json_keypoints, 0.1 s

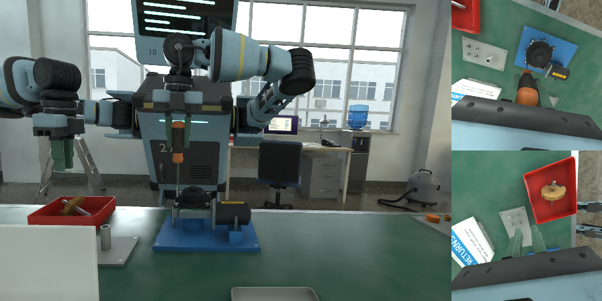R 434 -253 187, 1 0 -100, -100 2 -1, 19. L 437 22 251, 1 0 -100, -8 100 0, 29. Base. Camera 995 108 318, -99 5 -15, 5 100 4
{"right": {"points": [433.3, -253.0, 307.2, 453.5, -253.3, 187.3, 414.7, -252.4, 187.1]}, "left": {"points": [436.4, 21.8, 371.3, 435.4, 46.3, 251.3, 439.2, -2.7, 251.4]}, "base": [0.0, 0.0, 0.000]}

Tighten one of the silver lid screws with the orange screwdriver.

{"right": {"points": [433.4, -252.8, 307.4, 453.7, -253.2, 187.5, 414.8, -252.3, 187.2]}, "left": {"points": [438.1, 24.3, 367.3, 442.1, 34.3, 247.4, 433.5, 15.7, 247.3]}, "base": [-0.1, 0.2, 0.000]}
